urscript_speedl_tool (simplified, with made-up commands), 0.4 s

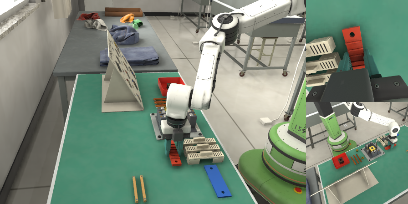R 98 617 742, 0 100 0, -99 0 -15, 32. Base. Camera 639, 2 49 87, 100 -4 0

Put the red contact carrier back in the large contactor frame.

speedl(in_tool([-0.001, -0.001, -0.030, 0.00, 0.00, 0.00]), a=5)
rq_move(255)
set_base([0.000, 0.000, 0.000])
